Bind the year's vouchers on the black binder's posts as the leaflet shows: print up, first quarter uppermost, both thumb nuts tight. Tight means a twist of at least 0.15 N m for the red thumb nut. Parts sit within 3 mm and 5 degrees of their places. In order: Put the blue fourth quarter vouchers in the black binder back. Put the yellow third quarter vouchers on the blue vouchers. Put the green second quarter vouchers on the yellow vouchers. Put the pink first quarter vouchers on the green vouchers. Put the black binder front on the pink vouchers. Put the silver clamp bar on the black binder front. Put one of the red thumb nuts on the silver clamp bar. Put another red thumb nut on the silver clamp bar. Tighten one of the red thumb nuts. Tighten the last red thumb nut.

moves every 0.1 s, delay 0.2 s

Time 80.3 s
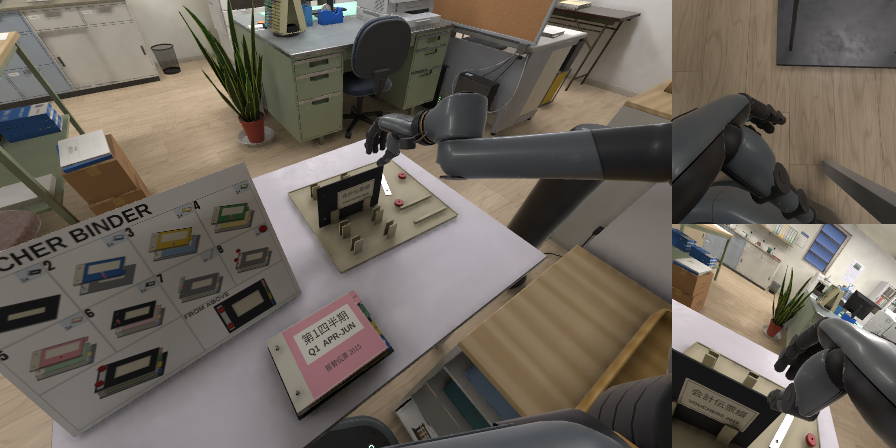C548 R525591387473594522458468585023t517527624i525566624m506566625r486567621e608531292 L426737186500571570545437563096t517513622i529394623m506393625r482393621e437601170 E492548

R499516500
R499515500
R500514500
R500510500
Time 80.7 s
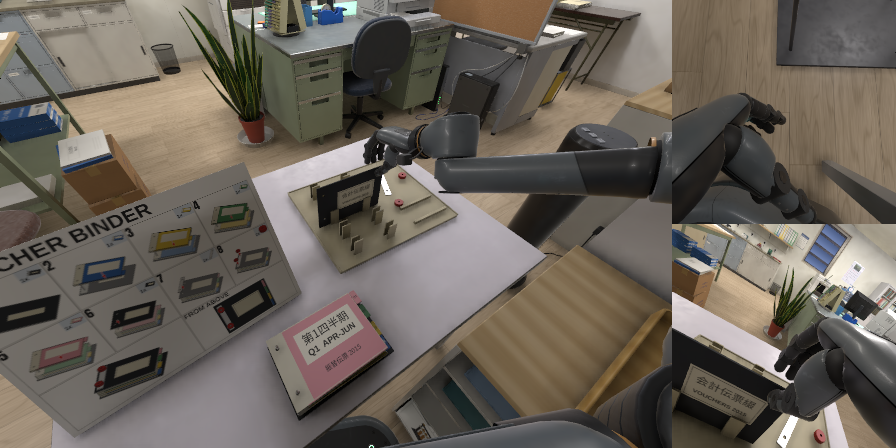C548 R525598387472593522458467584023t517527624i525566624m506566625r486567621e608537294 L425737186500571570545437563096t517513622i529394623m506393625r482393621e437601170 E492548

R500504500
hold
Rt500502500m500498500
Rt500506500i500496500m500495500r500496500
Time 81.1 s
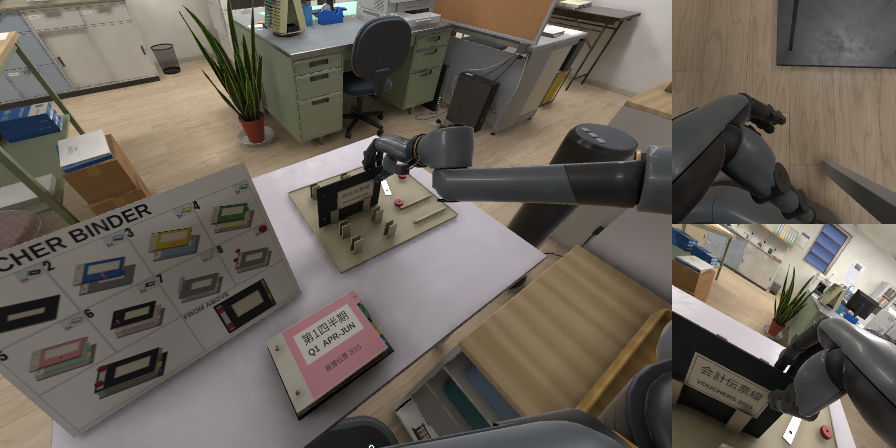C548 R525602387472593522458467584023t517527624i525566624m506566625r486567621e609540294 L425737186500571570545437563096t517513622i529394623m506393625r482393621e437601170 E492548

Rm500494500
Rt500505500i500496500m500494500r500496500
Rt500505500i500496500m500494500r500496500
Rt500504500i500496500m500494500r500496500
